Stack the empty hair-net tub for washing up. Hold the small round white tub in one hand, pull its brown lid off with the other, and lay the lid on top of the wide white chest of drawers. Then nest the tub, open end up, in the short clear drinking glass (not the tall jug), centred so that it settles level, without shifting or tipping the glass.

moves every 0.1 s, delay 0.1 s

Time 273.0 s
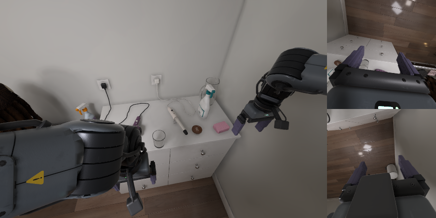C544 R582610331500600500598500517094e609524262 L478611284500600500402500482094e434502230 E490544

hold
B500500503
B500500512
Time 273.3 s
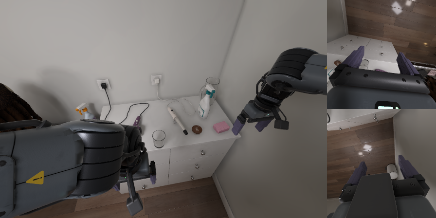C544 R582610331500600500598500517094e609524262 L478611284500600500402500482094e434502230 E490544

B500500525
B500500537
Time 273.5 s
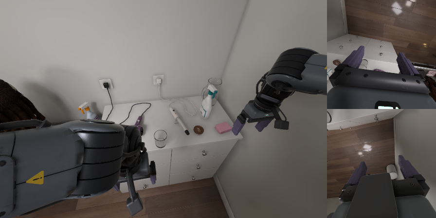C544 R582609331500600500598500517094e609524262 L478611284500600500402500482094e434502230 E490544

B500500548
B500500557
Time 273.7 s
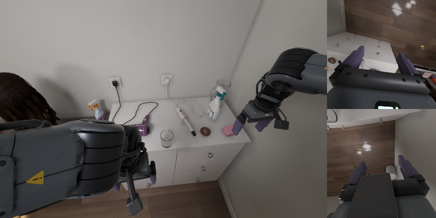C544 R582610331500600500598500517094e611524260 L478611284500600500402500482094e435502232 E490544

B500500565
B500500570
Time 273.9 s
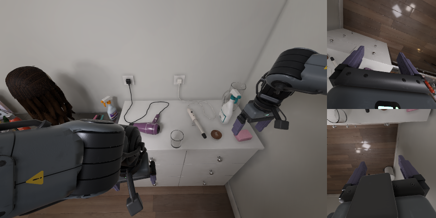C544 R582610331500600500598500517094e609524262 L478611284500600500402500482094e434502230 E490544

B500500574
B500500576
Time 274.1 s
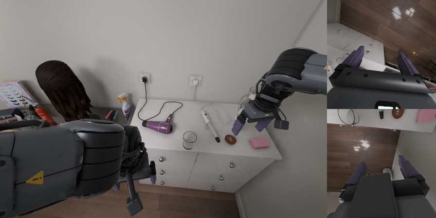C544 R582610331500600500598500517094e609524262 L478611284500600500402500482094e434502230 E490544

B500500575
B500500572
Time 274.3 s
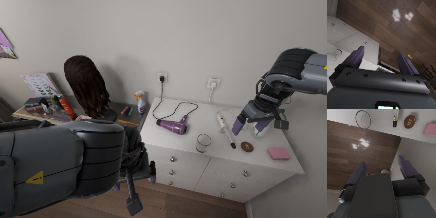C544 R582610331500600500598500517094e609524262 L478611284500600500402500482094e434502230 E490544

B500500568
B500500562
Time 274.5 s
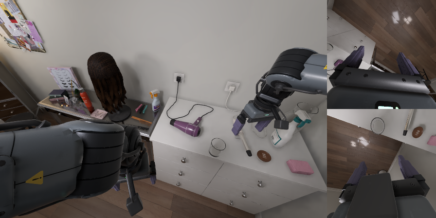C544 R582610331500600500598500517094e609524262 L478611284500600500402500482094e434502230 E490544

B500500553
B500500543
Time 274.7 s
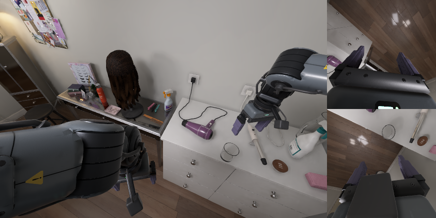C544 R582610331500600500598500517094e609524262 L478611284500600500402500482094e434502230 E490544

B500500532
B500500520
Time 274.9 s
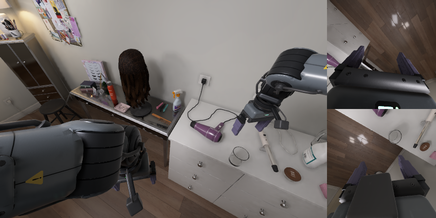C544 R582610331500600500598500517094e609524262 L478611284500600500402500482094e434502230 E490544

hold
hold
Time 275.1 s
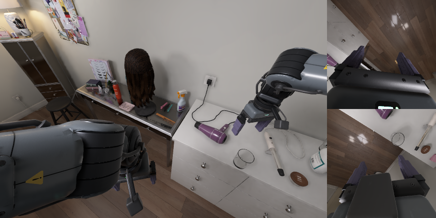C544 R582610331500600500598500517094e609524262 L478611284500600500402500482094e434502230 E490544

hold
hold
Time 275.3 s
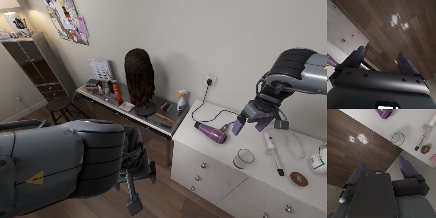C544 R582610331500600500598500517094e609524262 L478611284500600500402500482094e434502230 E490544

hold
R500502500 L500502500
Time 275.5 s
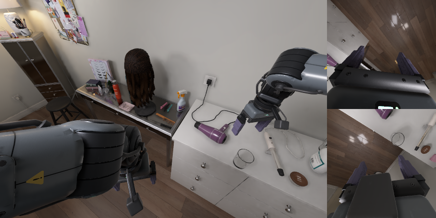C544 R582610331500600500598500517094e609524262 L478611284500600500402500482094e434502230 E490544

R500508500e500508500 L500508500e500508500
R500515500e500516500 L500515500e500516499
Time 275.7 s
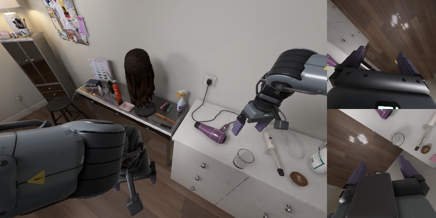C544 R582610331500600500598500517094e609524262 L478612284500600500402500482094e434502230 E490544

R500522499e500521500 L500522499e500521500
R500526500e501523501 L500526500e500522503
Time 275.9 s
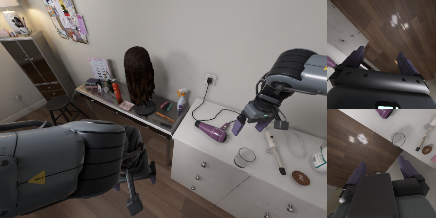C544 R582610331500600500598500517094e609524262 L478612284500600500402500482094e434502230 E490544

R500525500e501522501 L500525500e500522503
R500520500e500520500 L500521500e500520500
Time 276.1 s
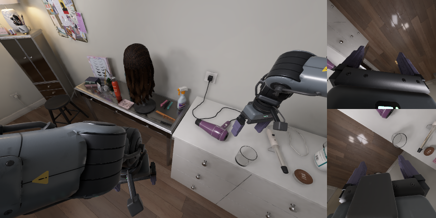C544 R582612331500600500598500517094e609525263 L478613284500600500402500482094e434502231 E490544

R500519500e500520500 L500519500e500520499
R500520500e500520500 L500519500e499520499
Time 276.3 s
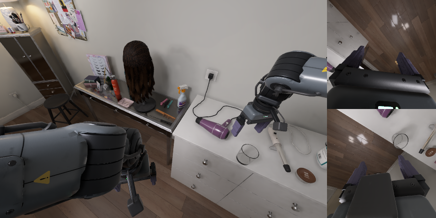C544 R582611331500600500598500517094e609525262 L478613284500600500402500482094e434502231 E490544

R500520500e500520500 L500519500e499520499
R500518500e499520500 L500519500e500520499
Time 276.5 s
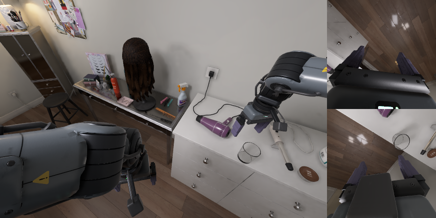C544 R582611331500600500598500517094e609525262 L478613284500600500402500482094e434502231 E490544

R500514501e499518499 L500515500e500519496
R500507500e499511499 L500507500e499512496
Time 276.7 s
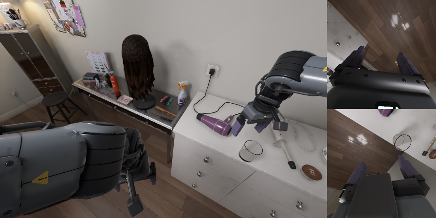C544 R582610331500600500598500517094e609524262 L478612284500600500402500482094e434502230 E490544

R500502500
hold
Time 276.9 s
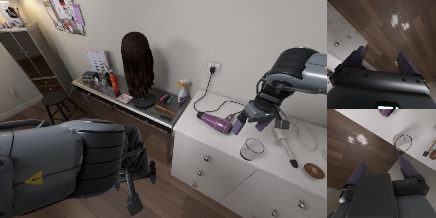C544 R582609331500600500598500517094e609524262 L478611284500600500402500482094e434501230 E490544

hold
hold
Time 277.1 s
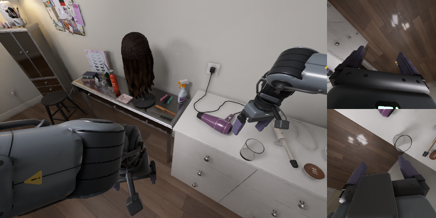C544 R582609331500600500598500517094e609524262 L478611284500600500402500482094e434502230 E490544

L500501500
E490499
E466497
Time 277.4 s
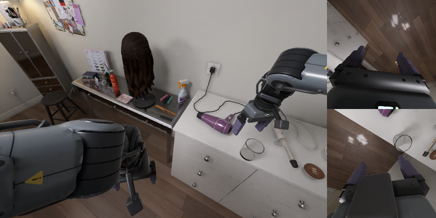C544 R582609331500600500598500518094e609524262 L478611284500600500402500482094e434502230 E490544

E433494
E401490
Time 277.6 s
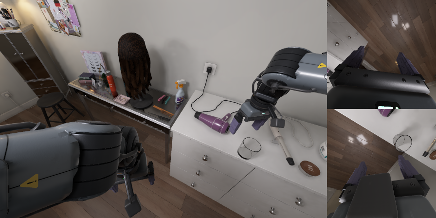C544 R574610337500600500597500525094e606524271 L474611282500600500403500475094e434502225 E486543

E375488
E360486
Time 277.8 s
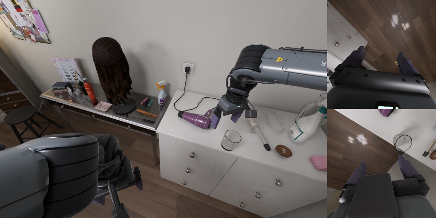C542 R539610354500600500585500552094e589525300 L460612272500600500415500447094e438502206 E469542

E357486
E367487
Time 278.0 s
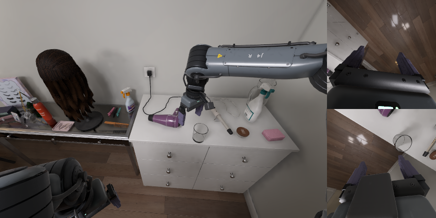C541 R508611360500600500570500571094e570525319 L451612261500600500430500429094e445503192 E455540

E390489
E422492
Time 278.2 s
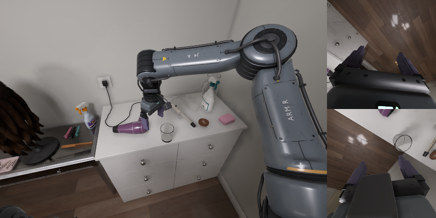C539 R470611357500600500547500588094e541526335 L443613245500600500453500412094e458503177 E438539

hold
hold
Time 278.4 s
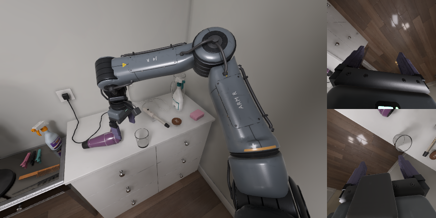C538 R449612350500600500532500595094e522526340 L441614235500600500469500405094e467504171 E429538

hold
hold
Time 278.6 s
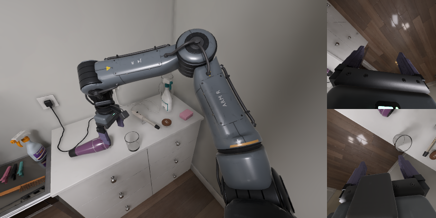C538 R445612348500600500528500596094e518526341 L441614233500600500472500404094e469504170 E426537

hold
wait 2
R503502504500499500500 L503502505502498498490
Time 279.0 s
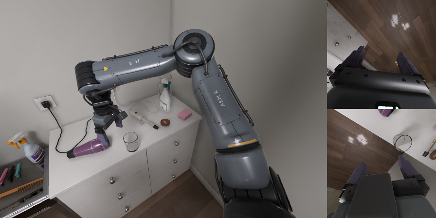C538 R444612348500600500528500596094e518526341 L441614233500600500472500404094e470504170 E426537

R507504509500498500500 L506504510504495495500e483509494
R512506515500497500500 L508506516506492493500e473516490
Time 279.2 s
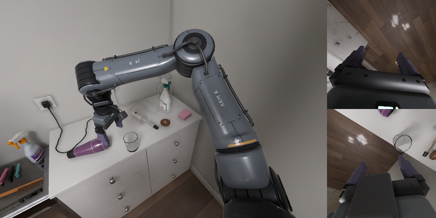C538 R445612349500600500527500596094e519527342 L442614235502600502475502403094e466506169 E426537

R516508521500495500500 L510507521507490491500e471519490
R521510526500494500500 L514508526509488488500e471522491
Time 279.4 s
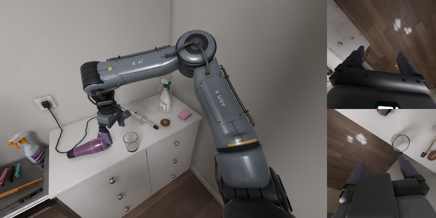C538 R449615354500600500523500597094e522528344 L444616240510599508484510402086e460510167 E426537

R523511529500493500500 L516510531512486486500e469526490
R523512530500493500500 L516511533513484485500e468530490
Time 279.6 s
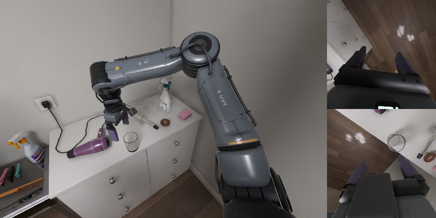C538 R453616359500600500519500598094e526529346 L447618245516597516493517402084e453515165 E426537

R523512530500493500500 L516510533513484484500
R524512530500493500500 L516509534512484484500
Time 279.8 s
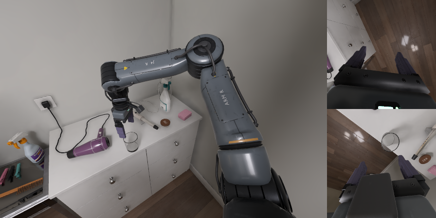C538 R458619365500600500514500599094e530531349 L451620252525593527507526404084e446523163 E426537

R524512529501493500500 L515509534512484485500
R523512530501493500500 L515510534513484485500
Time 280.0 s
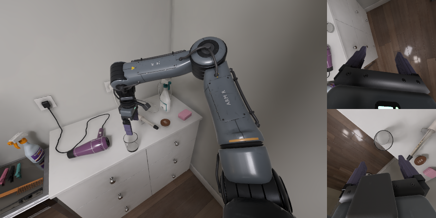C538 R463622372500600499508501600094e534533350 L454622260531587539522533408084e440530162 E426537

R523512530500493500500 L515509533513484485500
R524512530500493500500 L514509533513484485500
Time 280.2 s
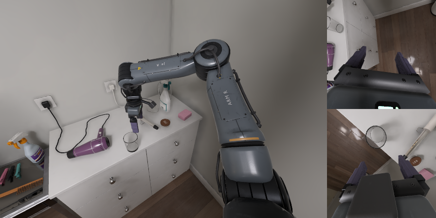C538 R468624378500600500503500600094e537535352 L457624267535578551537538415084e435539161 E426537

R524511530500493500500 L514509533513484485500e483539502
R523512529500493499500 L514508533513484485500e486539506
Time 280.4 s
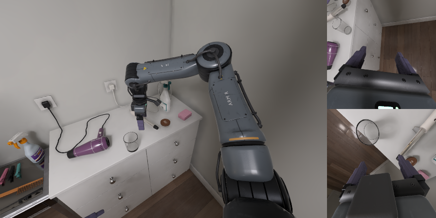C538 R474627385500600500497500600094e539537353 L460626274537569562552541425084e432548161 E426537

R523512530501493500500 L513508533512484485500
R523512530501493500500 L513509533512484485500
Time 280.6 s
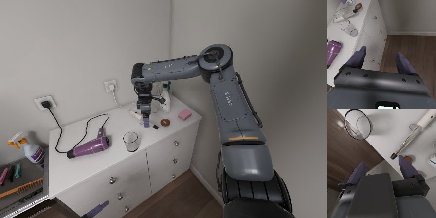C538 R479630392500600500492501600094e541538354 L463628282536558573565540436084e429557163 E426537

R524511530500493500500 L513509533513484485500
R524512530500493500500 L512508532513484485500
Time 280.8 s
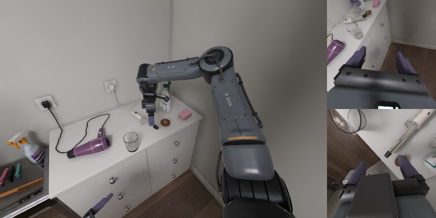C538 R485633400500600499485500599094e542540355 L466630291531544584579536451084e427568166 E426537

R523513530501493500500 L512508531513484486500
R523513529501493500500 L512509531513484486500
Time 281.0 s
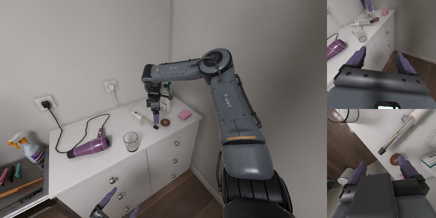C538 R489635405500600500481500598094e542542356 L468632296527536590586532461084e427579169 E426537

R523513529500493500500 L511509532513484485500e509556523
R521514527500494500500 L512508532513484485500
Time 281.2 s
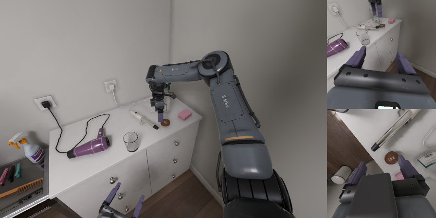C538 R494638411500600500475500597094e542544357 L471634303519524595594525475084e428592174 E426537

R518515523501495500500 L511508530512484486500
R513519517501496500500 L509507525510486488500
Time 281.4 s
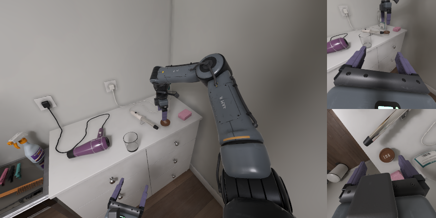C538 R499641417500600500471500596094e541547358 L473635310509514599598516489084e433604180 E426537

R509522511500497500500 L508506520509489490500
R504518505 L506505515507492492500
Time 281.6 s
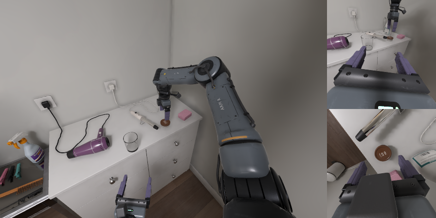C538 R501645421500600500468500595094e540550359 L475637315500506600600507499084e438613184 E426537

R500512501 L504503511505494495500
R499506500 L502501506503497498500
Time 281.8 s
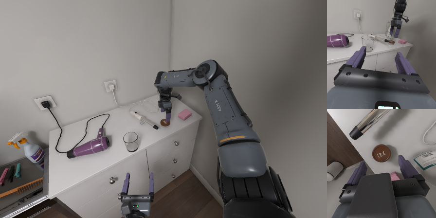C538 R502649421500600500467500595094e539551360 L476638318495502600600501505084e441618187 E426537

L501501502501499499500
hold
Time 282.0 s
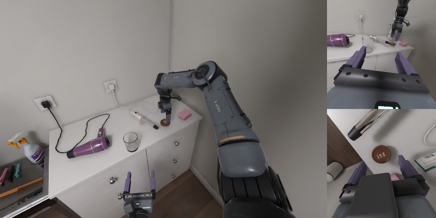C538 R502650421500600500468500595094e540552360 L476638319493500600600500507084e442619188 E426537

hold
hold
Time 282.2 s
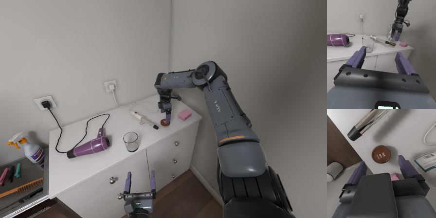C538 R502650421500600500468500595094e540552360 L476638319493500600600500507084e442619188 E426537

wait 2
R500508500500500500492
R500516500
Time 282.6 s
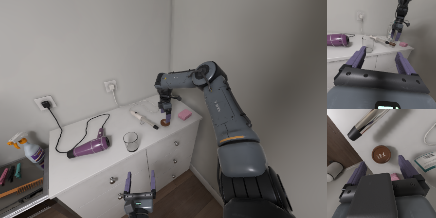C538 R502650421500600500468500595094e539552360 L476638319493500600600500507084e442619188 E426537

R501522499
R500524499
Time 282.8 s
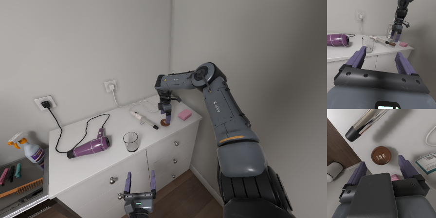C538 R502655421500600500468500595086e539555361 L476638319493500600600500507084e442619188 E426537

R500522500
R500517501
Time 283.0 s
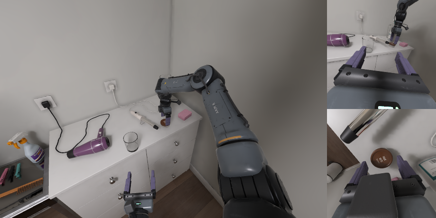C538 R502660421500600500468500595086e538557361 L476638319493500600600500507084e442619188 E426537

R500509500
hold
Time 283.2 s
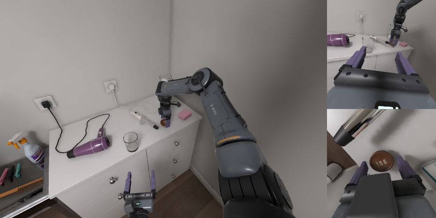C538 R502663421500600500467500595086e538559362 L476638319493500600600500507084e442619188 E426537

hold
R500499501500500500475
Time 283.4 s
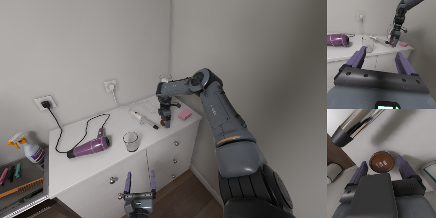C538 R502663421500600500468500595086e538559361 L476638319493500600600500507084e442619188 E426537

hold
R500500500
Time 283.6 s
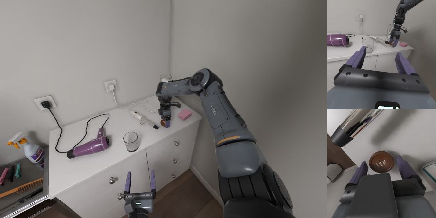C538 R502663421500600500468500595085e538559361 L476638319493500600600500507084e442619188 E426537

hold
hold
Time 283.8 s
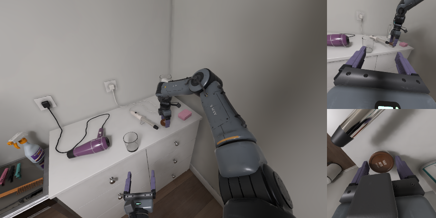C538 R502663421500600500467500595071e538559361 L476638319493500600600500507084e442619188 E426537

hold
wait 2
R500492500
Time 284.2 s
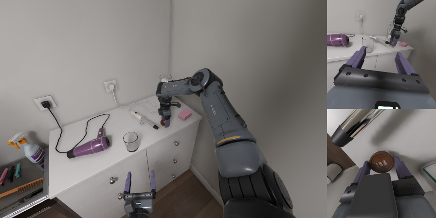C538 R502663421500600500468500595071e538559361 L476638319493500600600500507084e442619188 E426537

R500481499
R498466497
